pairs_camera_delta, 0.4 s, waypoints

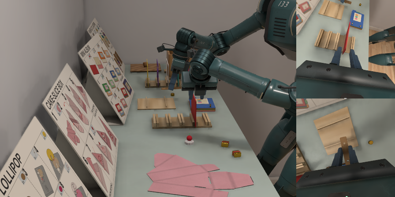R 94 -50 1989, -26 92 29, 7 -28 96, 19. L 161 -10 1649, 0 48 88, 100 -3 1, 26. Base. Camera 597, -2 -96 -29

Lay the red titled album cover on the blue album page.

R: position x=+110 y=+25 z=-40 rotation rx=+0.3 ry=-4.1 rz=+2.7 grip=-5 | L: position x=+0 y=+0 z=+0 | base forward=+0 left=+0 turn_left=+0.0
